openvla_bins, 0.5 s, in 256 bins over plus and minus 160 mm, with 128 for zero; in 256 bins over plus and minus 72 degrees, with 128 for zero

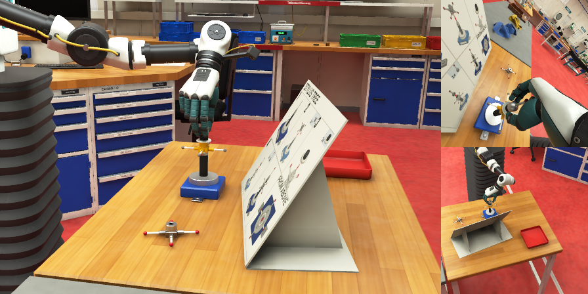R -36 -43 1172, -2 96 27, -33 25 -91, 26, tips 15 26 124, 24 67 126, 7 68 125, -10 40 66, -21 39 60. Base. Camera 437, 2 -96 -28

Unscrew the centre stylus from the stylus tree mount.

128 128 128 128 137 131 69 128 128 128 128 128 128 128 128 128 128 128 128 128 128 128 128 128 128
